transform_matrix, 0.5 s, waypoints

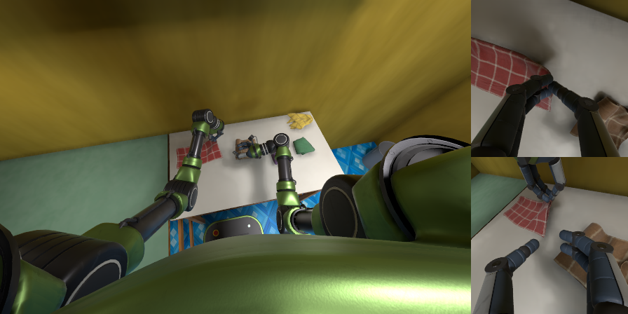R 509 -106 106, 50 66 -56, 68 -70 -22, 32, tips 0 -25 145, 12 24 147, -12 24 147. L 628 9 79, 10 17 -98, 26 -95 -14, 0, tips 0 7 146, 12 -3 148, -12 -3 146. Base. Head -11 63. Camera 96 -13 853, 44 -9 -89, -19 -98 0
right matrix: 0.542 0.676 0.499 0.509 0.268 -0.702 0.660 -0.106 0.797 -0.224 -0.561 0.106; gripper: 0.032; thumb: 0.000 -0.025 0.145; index: 0.012 0.024 0.147; middle: -0.012 0.024 0.147
left matrix: 0.960 0.264 0.097 0.628 0.246 -0.954 0.169 0.009 0.137 -0.138 -0.981 0.079; gripper: 0.000; thumb: 0.000 0.007 0.146; index: 0.012 -0.003 0.148; middle: -0.012 -0.003 0.146
base: 0.000 0.000 0.000
head: -0.192 1.098

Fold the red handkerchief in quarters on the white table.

right matrix: 0.542 0.676 0.499 0.509 0.267 -0.702 0.660 -0.106 0.797 -0.224 -0.561 0.106; thumb: 0.000 -0.026 0.145
left matrix: 0.953 0.173 0.247 0.621 0.134 -0.977 0.167 0.023 0.270 -0.126 -0.955 0.122; thumb: 0.000 -0.006 0.139; index: 0.012 0.009 0.142; middle: -0.012 0.005 0.142
head: -0.193 1.098
